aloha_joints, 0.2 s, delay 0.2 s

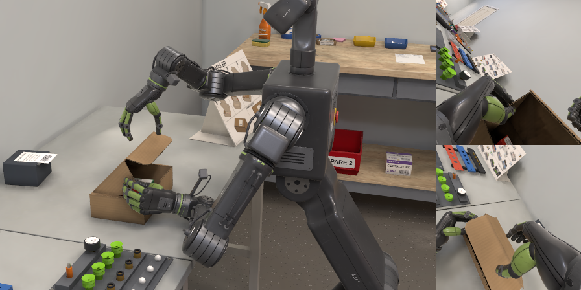R joints 75 19 -59 106 59 -96 42, 462 5 1072, -9 -5 -100, 85 52 -10, 67, tips 15 5 124, 21 88 125, 4 88 125, -13 89 122, -28 91 109. L joints 28 31 -81 106 106 99 2, 461 132 973, 94 -28 18, -24 -94 -24, 0, tips 16 -36 123, 21 -50 125, 4 -49 125, -12 -45 121, -27 -48 109. Torso joints 451. Base. Camera -169 1599 1704, 23 -90 -36, -97 -26 1
[0.483, 0.540, -1.419, 1.854, 1.858, 1.725, 0.033, 0.00, 0.016, -0.036, 0.123, 0.021, -0.050, 0.125, 0.004, -0.049, 0.125, -0.012, -0.045, 0.121, -0.027, -0.048, 0.109, 1.306, 0.333, -1.026, 1.856, 1.027, -1.683, 0.739, 0.70, 0.015, 0.005, 0.124, 0.021, 0.088, 0.125, 0.004, 0.088, 0.125, -0.013, 0.089, 0.122, -0.028, 0.091, 0.109, 0.451, 0.000, 0.000, 0.000]

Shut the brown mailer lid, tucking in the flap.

[0.484, 0.543, -1.421, 1.853, 1.857, 1.723, 0.033, 0.00, 0.014, -0.065, 0.111, 0.019, -0.027, 0.113, 0.004, -0.048, 0.124, -0.012, -0.045, 0.122, -0.027, -0.048, 0.109, 1.293, 0.349, -1.027, 1.865, 1.025, -1.676, 0.732, 0.70, 0.015, 0.005, 0.124, 0.021, 0.088, 0.125, 0.004, 0.088, 0.125, -0.013, 0.089, 0.122, -0.028, 0.090, 0.109, 0.451, 0.000, 0.000, 0.000]
